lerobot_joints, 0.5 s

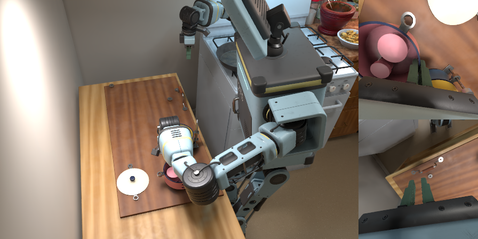R joints 99 93 -76 132 100 -100 -138, 274 -412 261, 0 0 -100, 3 100 0, 15. L joints 86 31 -95 109 75 -83 114, 387 102 76, 0 0 -100, 56 -83 0, 4. Torso joints 510. Base. Camera 402 922 1097, -5 -72 -69, -100 6 0
{"right_j1.pos": 99.3, "right_j2.pos": 92.6, "right_j3.pos": -76.0, "right_j4.pos": 132.2, "right_j5.pos": 99.6, "right_j6.pos": -100.0, "right_j7.pos": -138.0, "right_grip.pos": 14, "left_j1.pos": 86.0, "left_j2.pos": 30.8, "left_j3.pos": -94.9, "left_j4.pos": 109.1, "left_j5.pos": 75.2, "left_j6.pos": -82.6, "left_j7.pos": 114.0, "left_grip.pos": 4, "t1.pos": 510.1, "forward.pos": 0.0, "left.pos": 0.0, "turn_left.pos": 0.0}

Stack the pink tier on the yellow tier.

{"right_j1.pos": 99.2, "right_j2.pos": 92.6, "right_j3.pos": -76.0, "right_j4.pos": 132.2, "right_j5.pos": 99.5, "right_j6.pos": -100.0, "right_j7.pos": -138.0, "right_grip.pos": 14, "left_j1.pos": 97.1, "left_j2.pos": 31.2, "left_j3.pos": -87.1, "left_j4.pos": 112.4, "left_j5.pos": 89.0, "left_j6.pos": -92.6, "left_j7.pos": 112.4, "left_grip.pos": 0, "t1.pos": 510.3, "forward.pos": 0.1, "left.pos": 0.1, "turn_left.pos": 0.0}
